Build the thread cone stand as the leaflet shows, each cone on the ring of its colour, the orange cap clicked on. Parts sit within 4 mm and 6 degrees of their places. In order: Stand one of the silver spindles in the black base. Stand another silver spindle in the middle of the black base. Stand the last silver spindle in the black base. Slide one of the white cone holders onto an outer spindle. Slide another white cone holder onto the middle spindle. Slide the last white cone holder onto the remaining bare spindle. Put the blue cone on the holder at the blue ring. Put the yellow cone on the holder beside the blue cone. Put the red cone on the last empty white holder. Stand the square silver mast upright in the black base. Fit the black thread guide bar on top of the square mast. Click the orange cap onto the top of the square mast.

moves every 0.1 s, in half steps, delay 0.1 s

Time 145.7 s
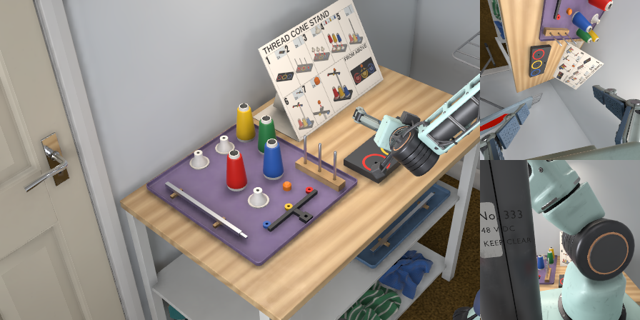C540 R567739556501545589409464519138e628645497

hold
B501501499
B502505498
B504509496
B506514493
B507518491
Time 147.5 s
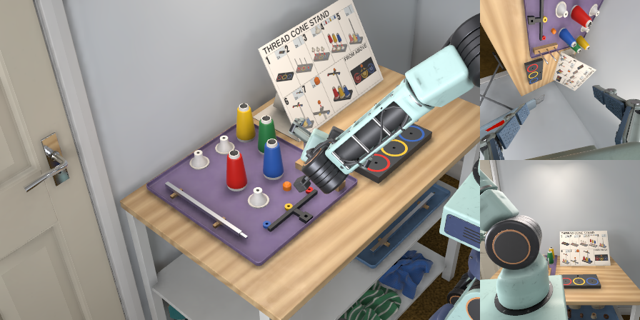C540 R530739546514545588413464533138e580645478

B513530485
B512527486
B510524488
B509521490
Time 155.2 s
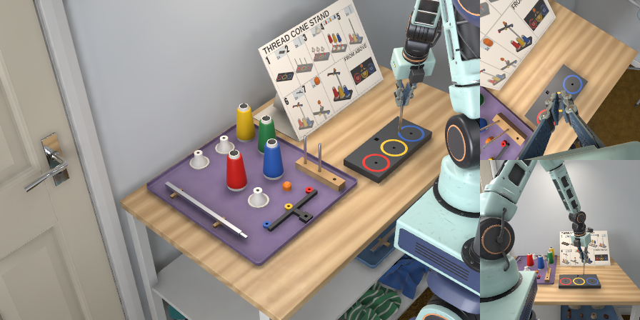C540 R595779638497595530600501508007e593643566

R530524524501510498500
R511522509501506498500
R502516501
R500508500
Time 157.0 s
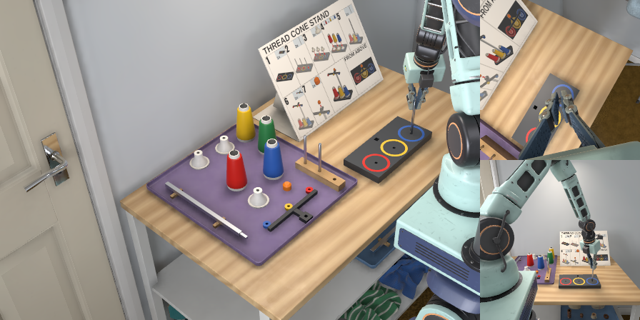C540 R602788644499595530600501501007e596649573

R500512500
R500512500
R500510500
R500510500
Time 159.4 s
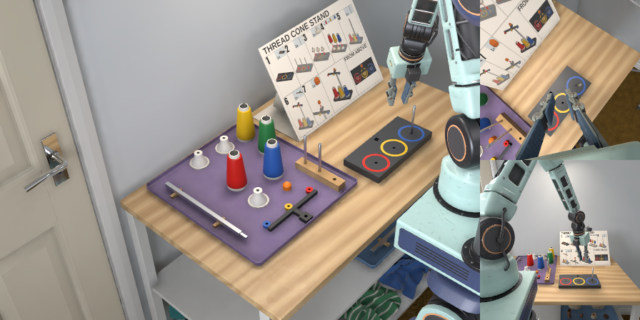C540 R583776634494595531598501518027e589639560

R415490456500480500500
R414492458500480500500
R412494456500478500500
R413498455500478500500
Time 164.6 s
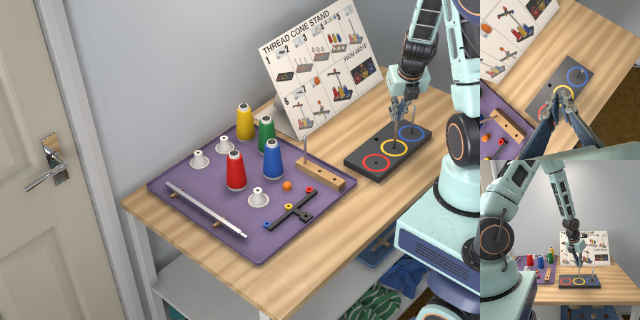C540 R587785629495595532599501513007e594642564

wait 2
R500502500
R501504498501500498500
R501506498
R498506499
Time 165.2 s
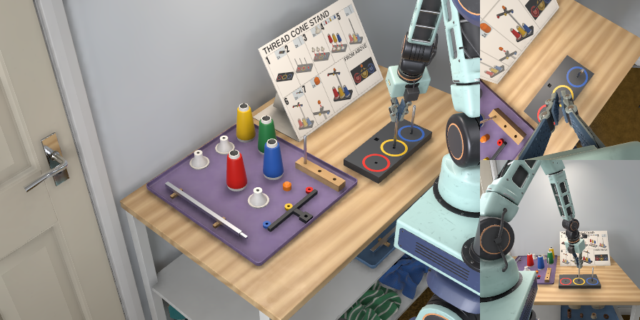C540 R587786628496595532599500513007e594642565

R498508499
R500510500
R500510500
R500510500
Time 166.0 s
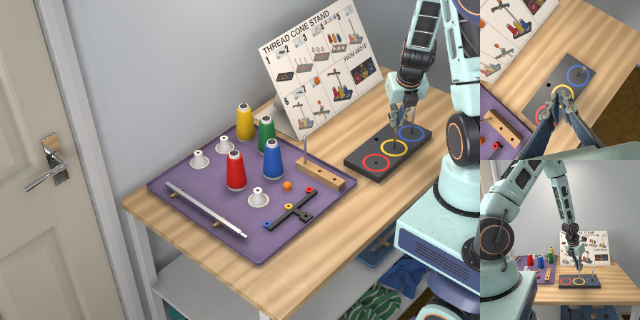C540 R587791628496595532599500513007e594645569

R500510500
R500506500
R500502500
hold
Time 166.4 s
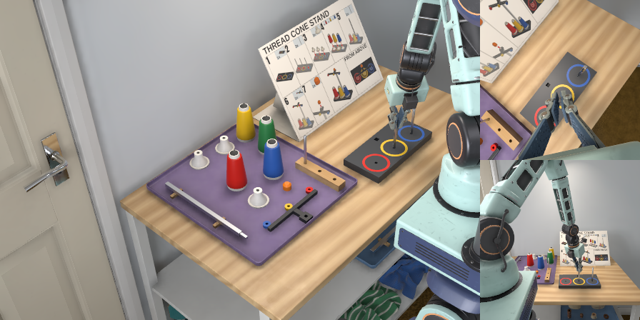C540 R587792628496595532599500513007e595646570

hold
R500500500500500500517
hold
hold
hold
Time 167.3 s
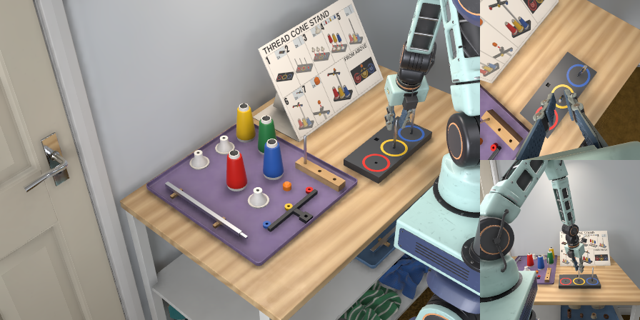C540 R587792628496595532599500513024e595646570

hold
R500496500
R500480500
R497460498500500500503
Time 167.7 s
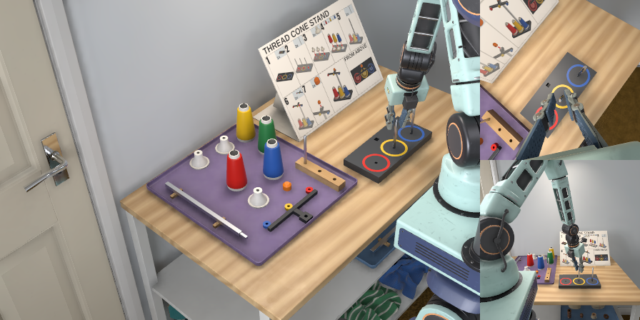C540 R587790628496595532599500513024e594645568

R478446495500494500500
R456442491500488500500
R433456488500484500500
R417472486500480500500
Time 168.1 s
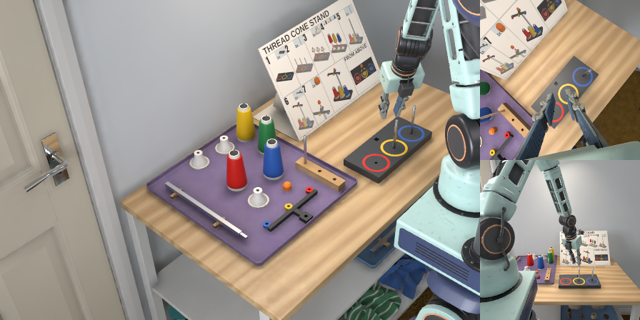C540 R578779626493594532598500521027e589638558

R412484486500480500500e453496473
R409486487500480500500e453498476
R408490484500480500500
R411494483500480500500
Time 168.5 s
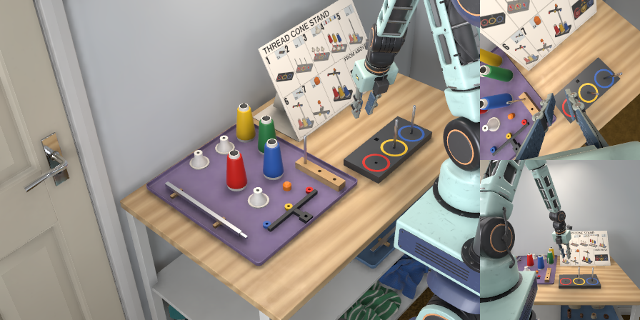C540 R558776623488594531593500536027e579637553

R407498483500478500500
R407500483502478501500
R410504485502480501500
R413508485500482500500
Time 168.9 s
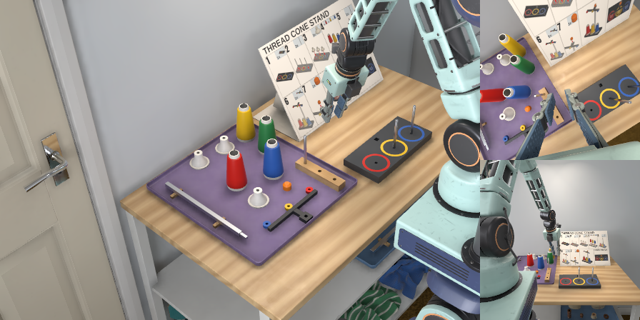C540 R537776619484594529587499550027e571639550

R423512485499484502500
R445516489500486503500
R465516496502490501500
R482516496500494500500
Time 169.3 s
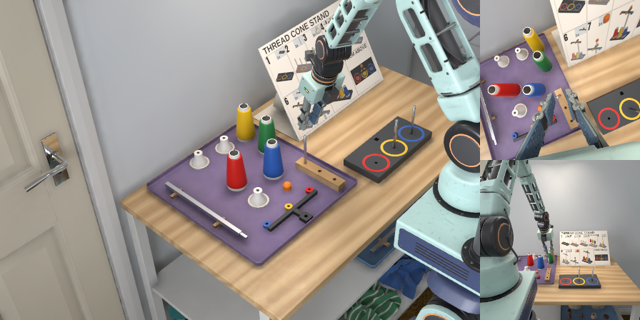C540 R524779617481594527581499559027e564643551

R491510498
hold
hold
hold
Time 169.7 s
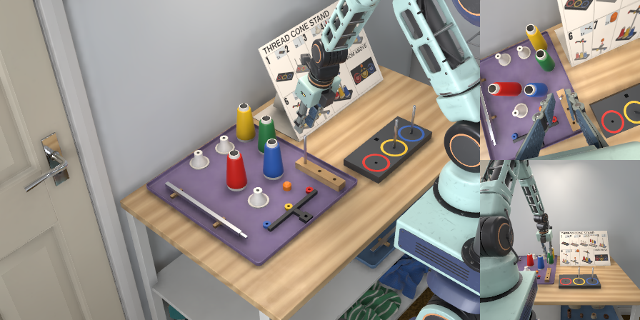C540 R523780616480594527580500560027e564644552

R500502500
hold
R500500500
hold
R500504500
R498522499
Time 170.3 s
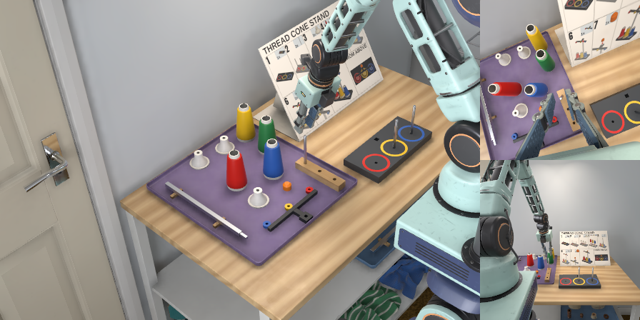C540 R523781616480594527580500560027e564644553

R498540499500498500500
R498548499
R500544500
R501530498
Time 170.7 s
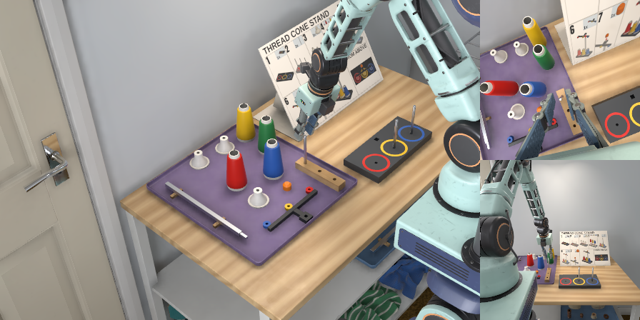C540 R523789616480594527580500560027e562649559

R500514500500500503473
R500508500
R500504500500500500500
R498502499
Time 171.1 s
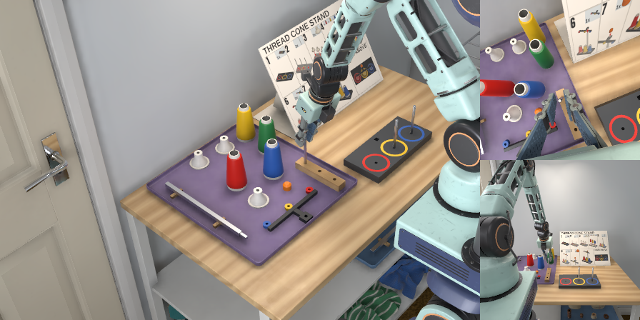C540 R523793616479594527580500560008e562650561

hold
hold
R500478500
R506456499500502500500
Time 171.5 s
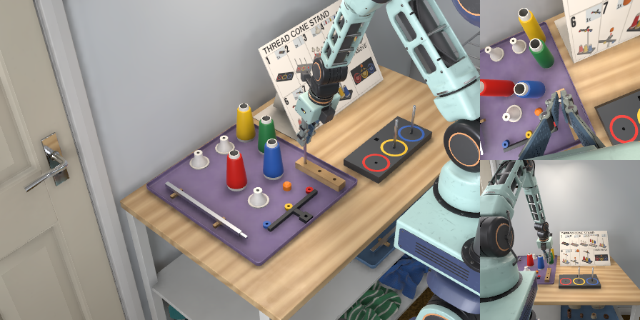C540 R523792616480594527580500560007e563649560

R532446498500508500500
R561450497500514500500
R582462496500518500500
R596480494498520499500
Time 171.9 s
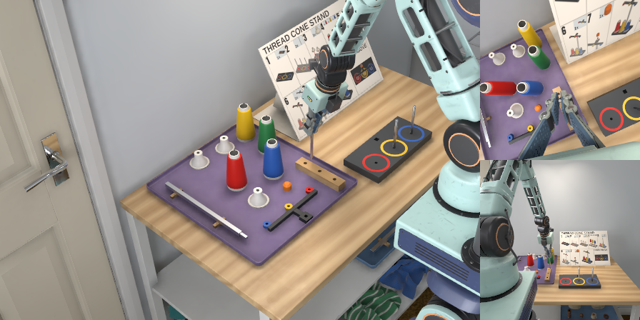C540 R532781616481594529584500554007e570641553

R599492494498520499500
R599496494498520499500
R601500495500520500500
R596506494500518500500
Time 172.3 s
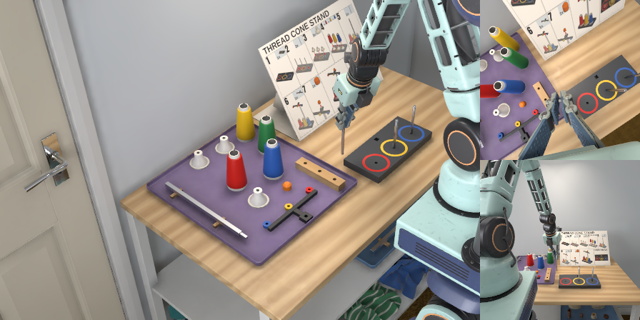C540 R554779614486594531591501541007e582636552

R583512494498516499500
R564518497500514497500
R540522498501510498500
R518522499
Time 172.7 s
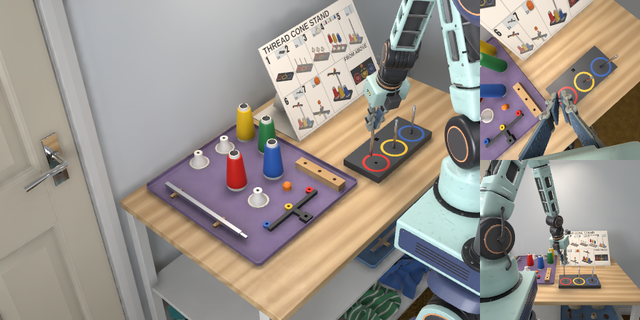C540 R571782614490594532596500530007e590637556

R506516499
R500510500
hold
hold
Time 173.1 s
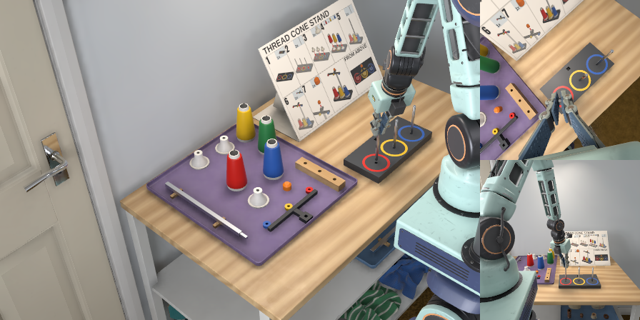C540 R572785614490594532596500529007e590638558

R500500500
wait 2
R500502497
hold
R500504497
R501506498
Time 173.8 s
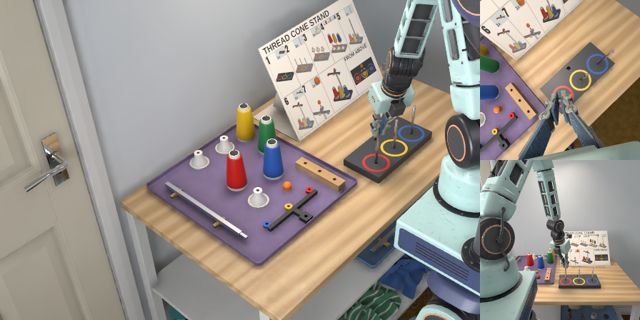C540 R572786613490594533596500529007e590639559

R500508500
R500510500
R500512500
R500510500
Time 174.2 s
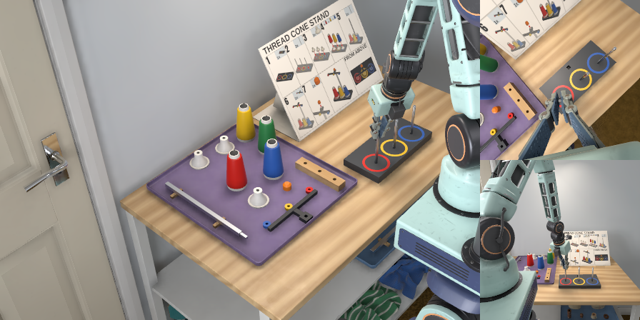C540 R572788613490594532596500529007e590640561

R500510500
R500510500
R500510500
R500510500
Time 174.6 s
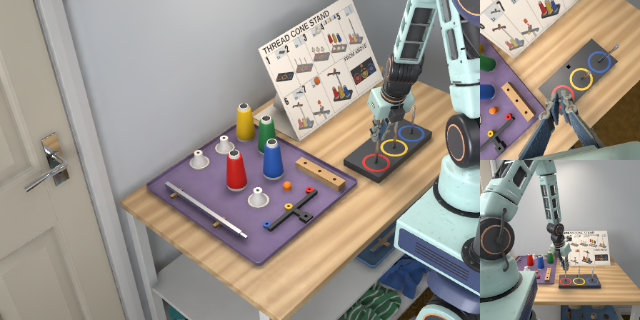C540 R572791613490594532596500529007e591642563

R500510500
R500508500
hold
hold
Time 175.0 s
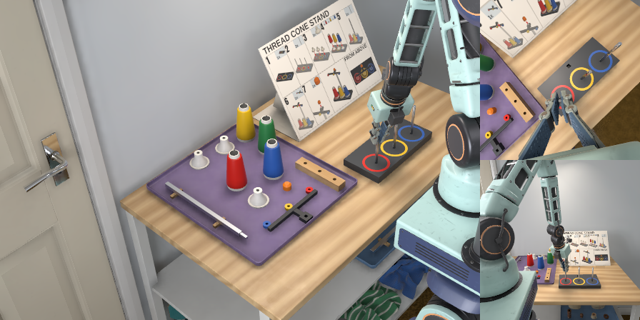C540 R572792613490594532596500529007e591643565

hold
R500500500498500499517
R500498500
hold
hold
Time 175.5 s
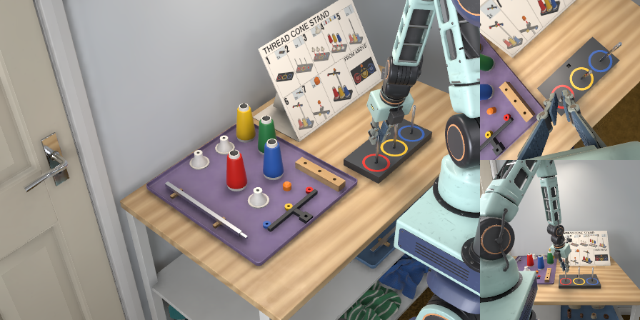C540 R572792613491594532596500529023e590643565

hold
hold
hold
hold
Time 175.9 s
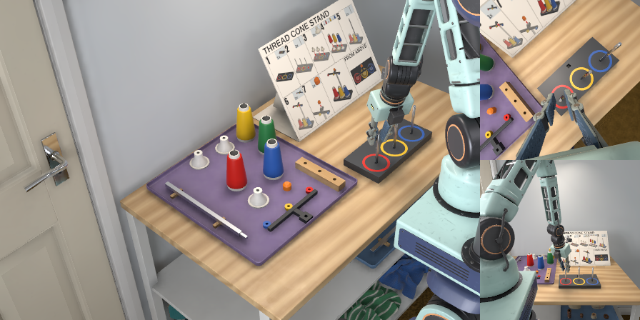C540 R572792613491594532596500529024e590643565

R500478500
R494454498500500500520
R469448488500492500500
R438456479500484500500
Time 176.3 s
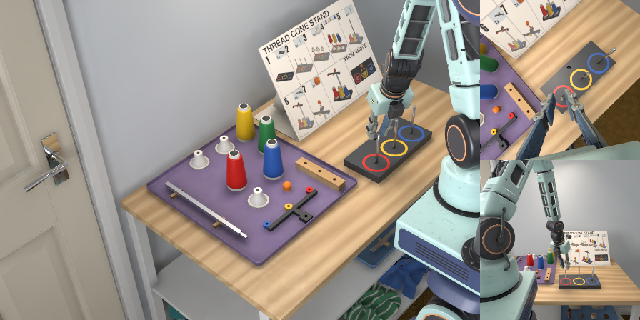C540 R569784612490594532595500531033e588637556

R417476473500480500500
R402496469500478500500
R398508468500476500500
R396512467500476500500
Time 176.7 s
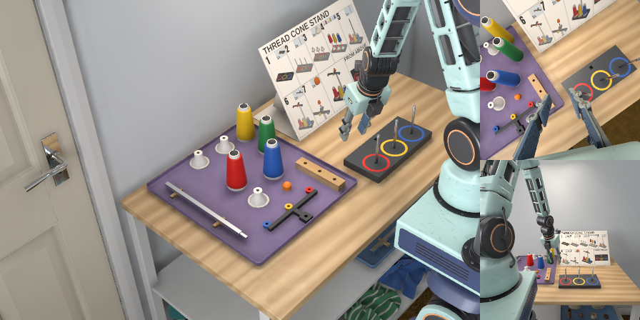C540 R549782605485594530589500547044e577637550

R398514468500476500500
R398518468499476502500
R401520468500476503500
R399520466500476503500
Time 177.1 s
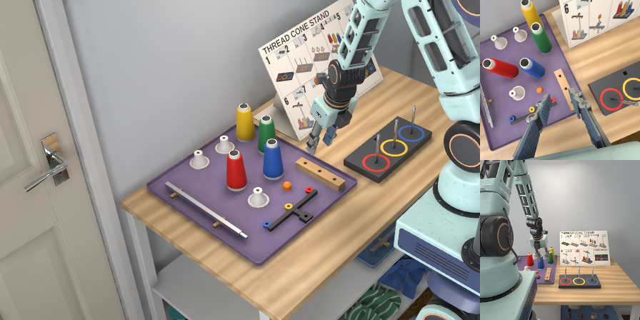C540 R526786598479594526579500562044e565641548

R399524466500476500500
R401526468500476500500
R401530468500476503500
R408532471500478503500
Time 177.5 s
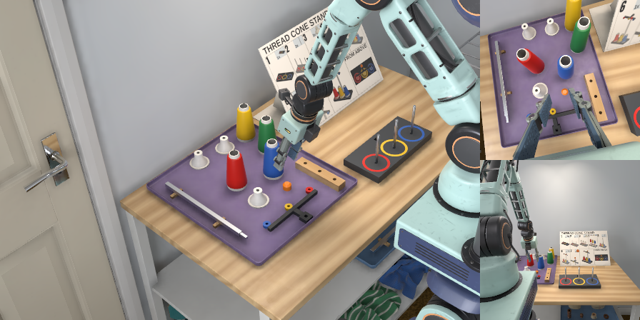C540 R504791590475594522566500575044e552648547

R423532475500480500500
R441530481500484500500
R463526489500490503500
R481518495500494503500
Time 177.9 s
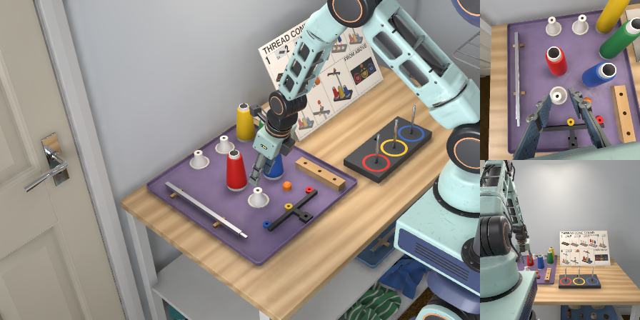C540 R491798586473594519557500582044e544655547

R491510498
R498506499500498500500
hold
hold
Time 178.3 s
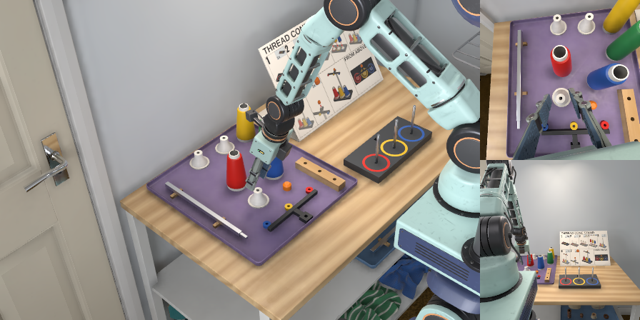C540 R490800586472594519555500583044e544656548

R500500500
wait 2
R498518499
R498536496
R498542496
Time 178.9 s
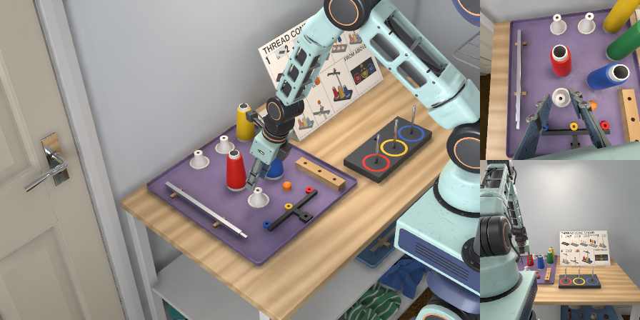C540 R489803585472594519555500583044e542659550

R500536497
R500524500
R500512500500500500473
R500506500
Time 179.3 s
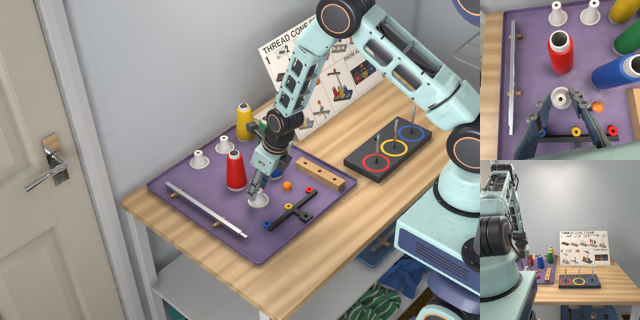C540 R489809585472594519555500583044e540663552

R500504500
hold
hold
hold
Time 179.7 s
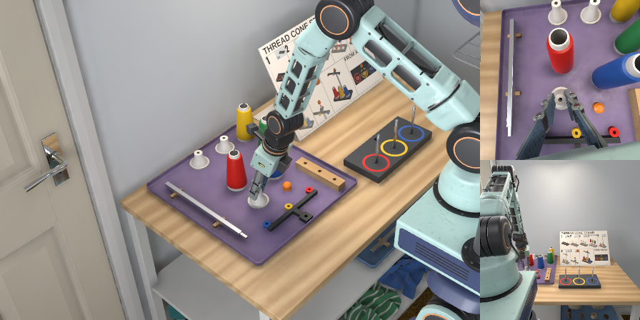C540 R489810585472594519555500583023e540664552

hold
hold
hold
R503480502500502500500
R511458506500506500500
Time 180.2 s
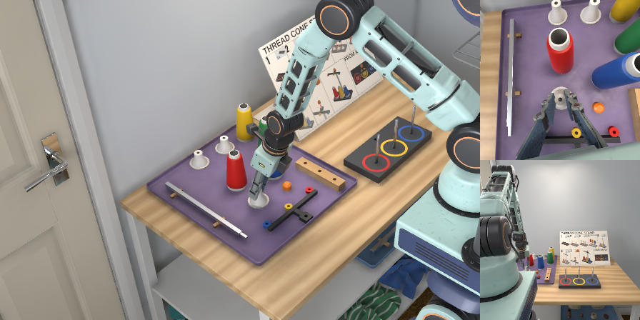C540 R490809585472594519556500583023e540663551

R535444517500512500500
R559444529500518500500
R576448539499520502500
R582458542498522499500
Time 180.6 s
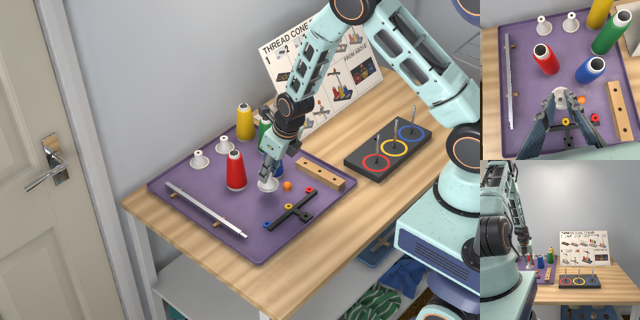C540 R501796591474594522565500576023e550652550

R583464543498522499500
R585466544500522500500
R588470544500522500500
R588472544501522498500
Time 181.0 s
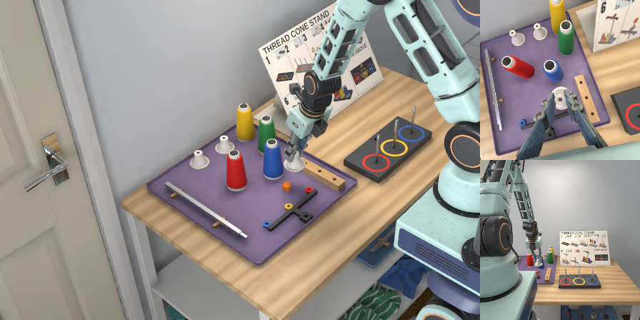C540 R520789601478594526577501564023e562644552

R585474544500520497500
R587474545500520497500
R588476547500522500500
R589478545500522500500
